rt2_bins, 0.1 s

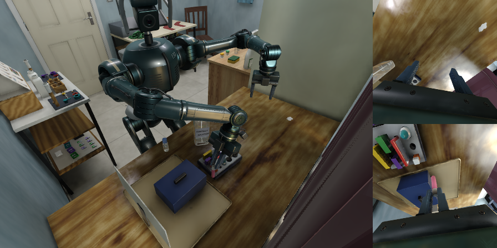R 533 -125 145, -3 -44 -90, 100 -9 1, 13. L 476 297 233, 0 0 -100, 88 47 0, 78. Base. Camera 799 -509 744, -56 52 -65, 71 71 -5

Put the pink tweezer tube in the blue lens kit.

0 123 146 126 128 128 125 226 128 128 128 128 128 128 75 128 128 128
